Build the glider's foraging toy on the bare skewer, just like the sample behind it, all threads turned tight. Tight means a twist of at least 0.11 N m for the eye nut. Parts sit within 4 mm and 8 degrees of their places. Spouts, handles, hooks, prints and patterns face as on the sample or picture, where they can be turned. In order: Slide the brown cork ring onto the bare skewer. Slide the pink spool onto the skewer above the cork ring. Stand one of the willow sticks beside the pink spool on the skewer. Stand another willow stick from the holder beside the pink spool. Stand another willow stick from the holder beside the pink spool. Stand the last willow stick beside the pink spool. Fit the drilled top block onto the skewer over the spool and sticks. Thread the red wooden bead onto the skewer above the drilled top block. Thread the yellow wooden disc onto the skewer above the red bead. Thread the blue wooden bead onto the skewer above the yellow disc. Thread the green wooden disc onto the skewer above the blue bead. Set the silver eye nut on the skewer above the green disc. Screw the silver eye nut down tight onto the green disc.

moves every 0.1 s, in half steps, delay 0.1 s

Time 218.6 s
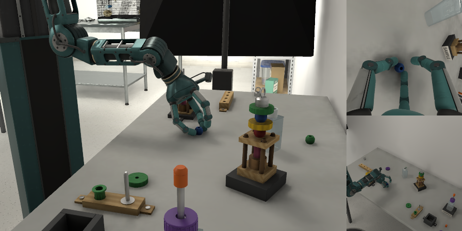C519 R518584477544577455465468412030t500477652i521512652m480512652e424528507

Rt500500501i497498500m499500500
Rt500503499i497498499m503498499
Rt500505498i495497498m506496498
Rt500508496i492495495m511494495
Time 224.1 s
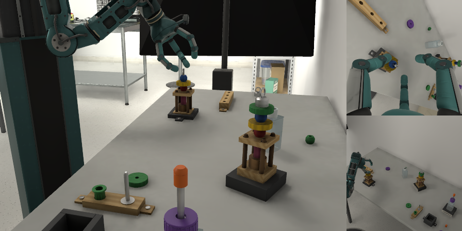C519 R508544518554577467487468406065t500458652i534520652m465520653e418528512

R474512406500524500500i503502500
R471524397498524499500
R470532394498524499500
R472532395498524499500
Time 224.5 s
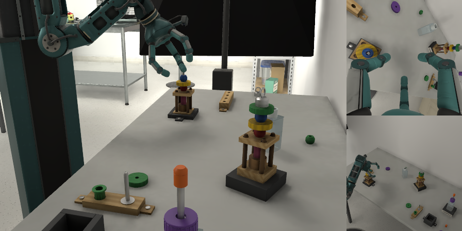C519 R503547498548577458473468409071t500456652i538522653m462522652e414528511

R472534395498522499500
R472534393498522499500
R472532393500524500500
R472532393500524500500
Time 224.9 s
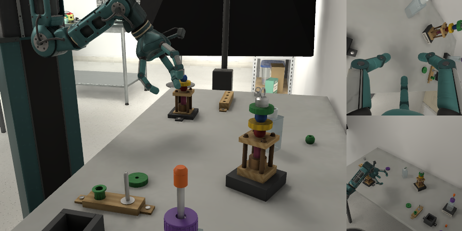C519 R497554476541577451458468415071t500456652i538522653m462522652e409528512

R472532393498524499500
R472532393498524501500
R472532393498524501500
R472532393498524499500
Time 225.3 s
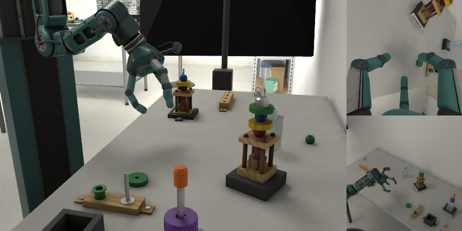C519 R490560454532577445445468423071t500456652i538522653m462522652e411528512

R472532393498524499500
R472532395500522500500
R472532393500522500500
R473534398500522500500
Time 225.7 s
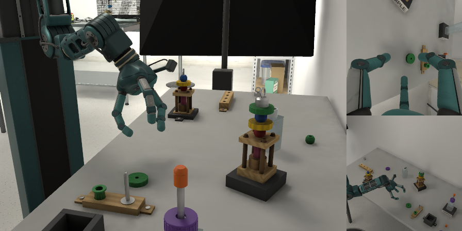C519 R484567432523577440433468433071t500456652i538522653m462522652e417528506

R481542413498518501500
R492552431498512501500
R500552452
R504542466
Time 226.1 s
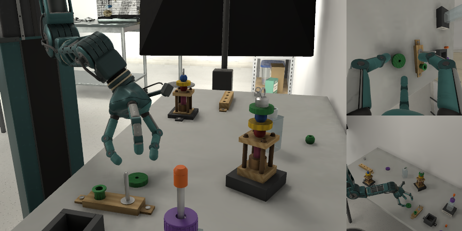C519 R480577415516576438426467441071t500456652i538522653m462522652e422527497

R508532475
R506524481
R504512489
hold
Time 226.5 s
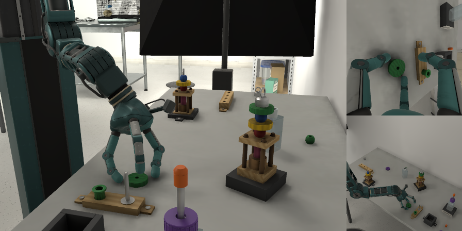C519 R482583410516576437426467441071t500457652i538522653m462522652e425525492

hold
R500504500t500502500i498499500m502499500
R501506498t500508500i493496500m507496500
Rt500512500i490494500m510494500
Rt500501500i498499500m501499500
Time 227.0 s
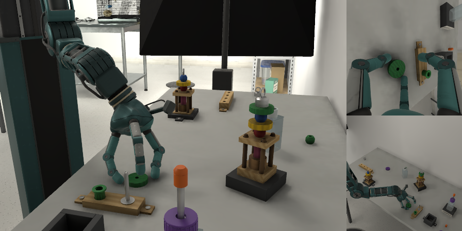C519 R482583409516576437426467441066t500460652i536521653m464521652e425525491

R500502500t500504499i494496498m506496498
R500500500t500507498i490494497m510494497
R499488502t500510498i488493496m513493496
R501472502m510494497
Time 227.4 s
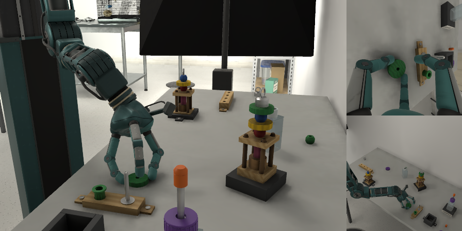C519 R482584409516576437426467441049t500467652i528516651m471517651e425525491

R503452511500496500500t500509498i495497499m510494497
R505438525500492500500
R514442557500488500500
R521454588500488500500
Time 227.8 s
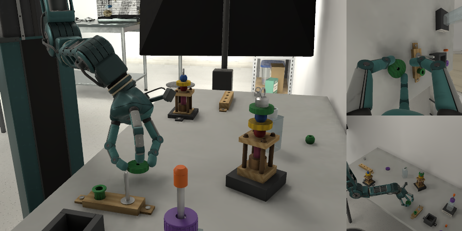C519 R482575412518576438428467439041t500468652i519511649m472516652e424526493

R525464604500486500500
R526464606500486500500
R527466604500486500500
R525466602500486500500
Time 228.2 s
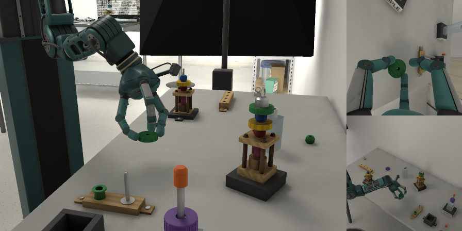C519 R487566431523576440434467433041t500468652i518511649m472516652e419528503

R525466602502486501500
R525464604502486501500
R527464604500486500500
R527464604500486500500
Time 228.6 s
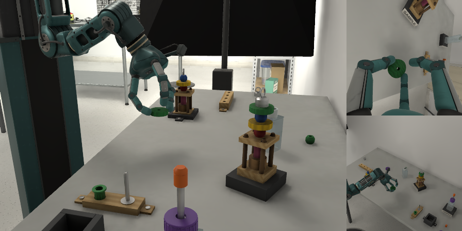C519 R493559453529577442441467426041t500468652i518511649m472516652e414528510

R525466604501486498500
R525466604502486499500
R525464602502484501500
R527464602500484500500
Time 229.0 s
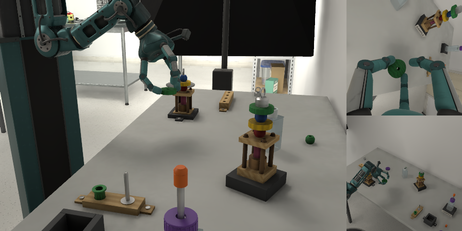C519 R498552474535576445448467421041t500468652i518511649m472516652e412528511

R527464602500486500500
R527464604500486500500
R527464604502486501500
R525468602502486501500
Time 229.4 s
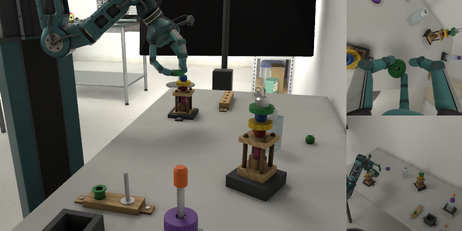C519 R504544496540576449456467416041t500468652i518511649m472516652e417528511

R522480592502488501500
R518496577500490500500
R513512548501492498500
R504522520
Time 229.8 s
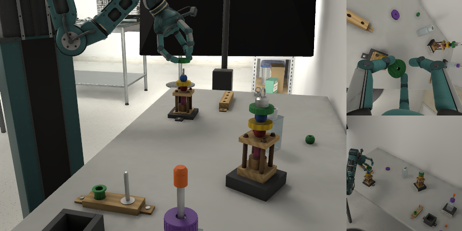C519 R509540515544576453464467413041t500468652i518511649m472516652e424527514

R499518502
R499508498
hold
hold
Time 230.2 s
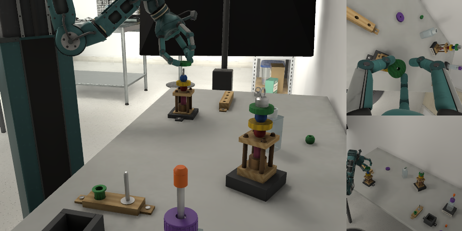C519 R509543518545576454465467412041t500468652i518511649m472516652e423528514

R500506500
R499514502
R498518501
R498518499
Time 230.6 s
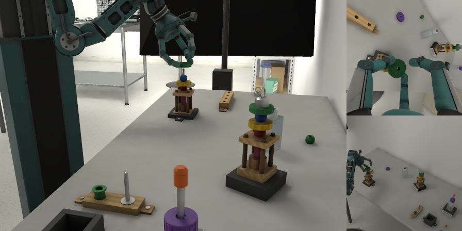C519 R509544518545576454465467412041t500468652i518511649m472516652e422528513

R500520500
R500522500
R500520500
R500516500
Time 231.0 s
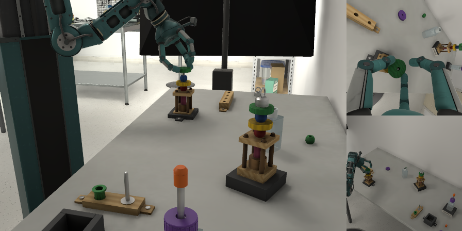C519 R509548518545576454465467412041t500468652i518511649m472516652e420528513

R500510500
hold
hold
hold
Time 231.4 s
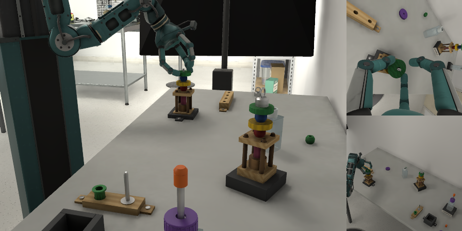C519 R509551518545576454465467412041t500468652i518511649m472516652e419528513

R500498500t500504499m505497499
Rt500499500m501500500
Ri501501500m499500500
R500496500t500499500i502501500m499501500
Rt500498500i503502500m498501500
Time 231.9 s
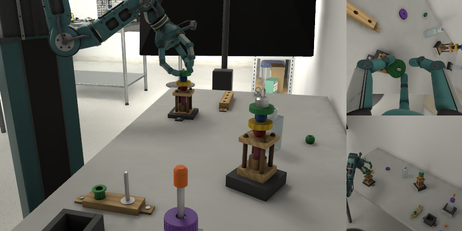C519 R509550518545576454465467412043t500466652i518511649m471517652e419528513

R500496500t500497500m498501500
R500490500t500493500i511506502m494503500
R500482500t500495500i512507503m496502500
R500478500i511506503
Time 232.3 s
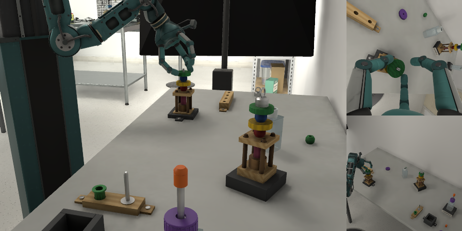C519 R509549518545576454465467412051t500462652i523513649m468519652e420528513

R500478500
R500486500i504502501
hold
hold
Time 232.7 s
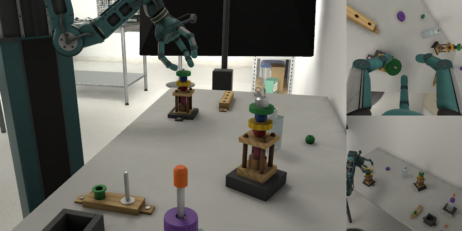C519 R509545518546576454465468412063t500460652i533519652m465520652e421528513

B500500501
B500500507
B500500520
B500500536
B500500551
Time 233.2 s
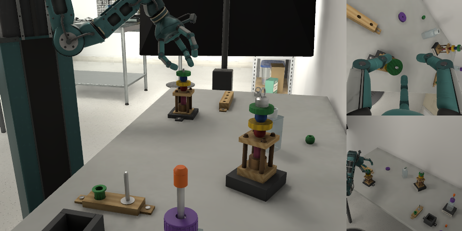C519 R509545520546576455467468411064t500460652i535520653m465520652e422528514

R501500502 B500500562
B500500570
B500500575
B500500578
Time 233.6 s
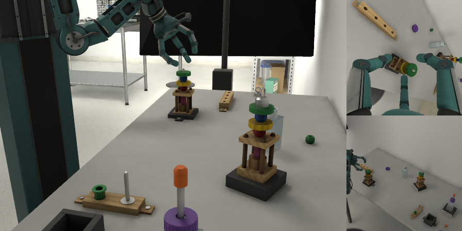C519 R509545539553576463482468407064t500460652i535520653m465520652e424528518

B500500576
B500500573
B500500566
B500500557
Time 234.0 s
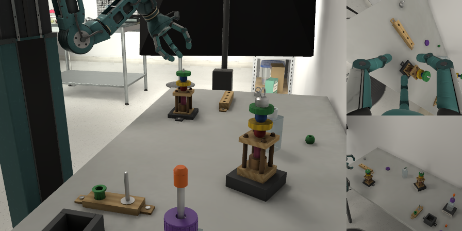C519 R504545562560576475503467405064t500460652i535520653m465520652e425528523

B500500544
B500500530
B500500515
R501500496 B505500504
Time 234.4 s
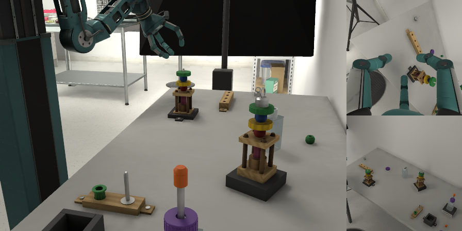C519 R498545576563576484516467407064t500459652i535520653m465520652e425528527

B515500499
B530500499
R507502498 B543500499
B554500499
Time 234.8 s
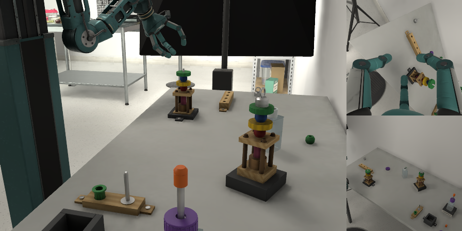C519 R502545575563576484516467407064t500459652i535520653m465520652e430528525

B561500500
B565500500
B564500500
B561500499
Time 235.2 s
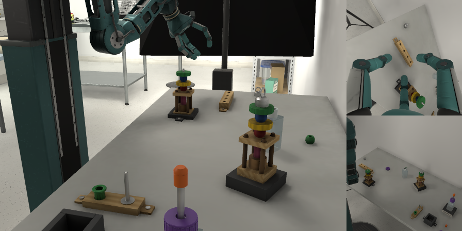C519 R526545567563576484516468407064t500459652i535520653m465520652e453528518

B552500500
B543500500
B529500500
B515500500
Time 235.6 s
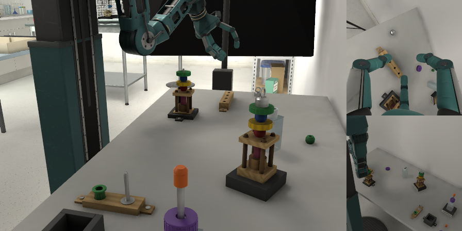C519 R548545560562577484516468407064t500459652i535520653m465520652e475528511

hold
hold
hold
hold
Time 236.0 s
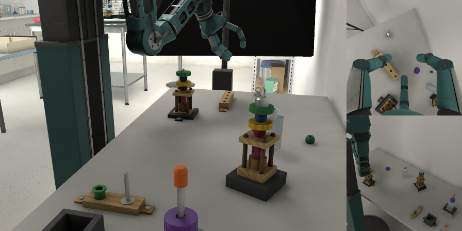C519 R551545560563576484516468407064t500459652i535520653m465520652e478528510

hold
hold
hold
hold
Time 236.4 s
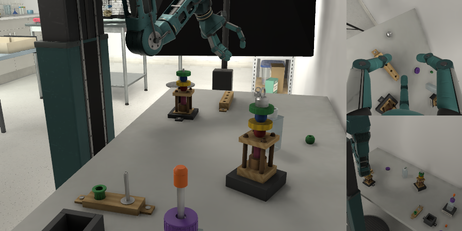C519 R551545559563576484516468407064t500459652i535520653m465520652e478528510

R503502503501502502500t500504500i496498500m503498500
R511506504505506506500t500509500i492495500m508495500
R522514509507510511500t500503499i495497499m504498499
R529520513510514516500t500514496i481489493m518489494
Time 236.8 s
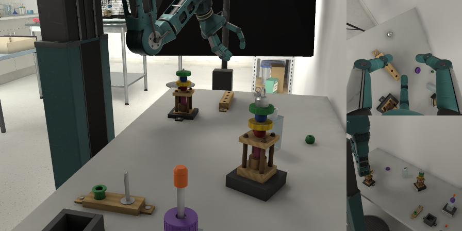C519 R552546560561578484515469406057t500463652i532518653m468518652e479528511

R536526517512520522500t500503500i497498500m502499500
R542528519513522525500i500500502m501499502
R545530518515524526500t500501500i498499500m503499500
R545532518515524526500t500515495i480489491m520489491
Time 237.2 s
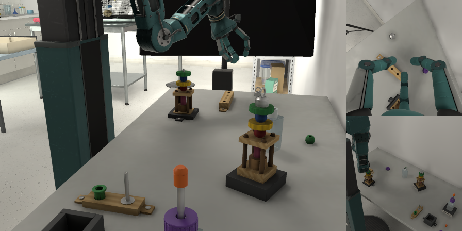C519 R558551563547587484506478403040t500470652i523513651m476514651e487526517

R545532518515524526500t500501500i498499499m502499499
R547530518516524524500t500496502i508504503m493504503
R545530518516524524500
R545530518517524526500
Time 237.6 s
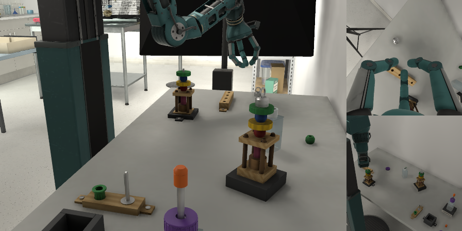C519 R567558567528595487492488401029t500474651i518510650m481511650e498522522

R545532518517522526500t500499501
R545534518516522524500
R537540516513520521500
R528542511510516516500
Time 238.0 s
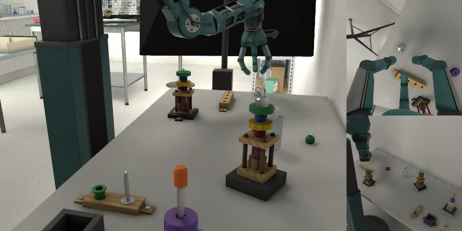C519 R576565571508600495477497403041t500471653i525514652m475514652e510516525

R517540505506510508500
R506530502503504503500
R500518500
hold
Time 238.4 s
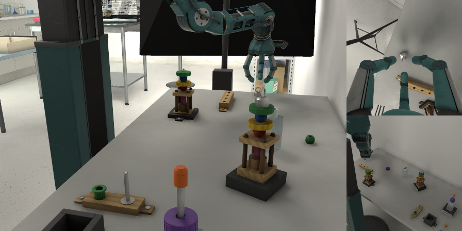C519 R580573573500600499469499405042t500471653i525514652m475514652e516513526

hold
hold
R500502500500496500500
R500506500500492500500
R499512502500484500500
